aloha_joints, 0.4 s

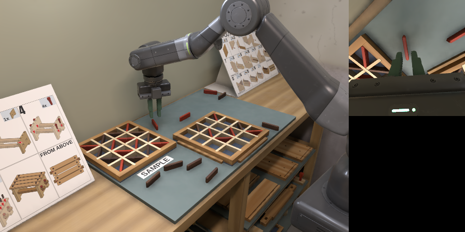R joints -18 59 50 0 72 43, 715 147 68, 0 0 -100, -42 -91 0, 18. Torso joints 487. Base. Camera -85 767 575, 66 -59 -46, -67 -74 -1
[-0.317, 1.022, 0.870, 0.001, 1.251, 0.755, 0.16, 0.487, 0.000, 0.000, 0.000]

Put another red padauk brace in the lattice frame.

[-0.319, 1.045, 0.848, 0.000, 1.252, 0.737, 0.16, 0.487, 0.000, 0.000, 0.000]
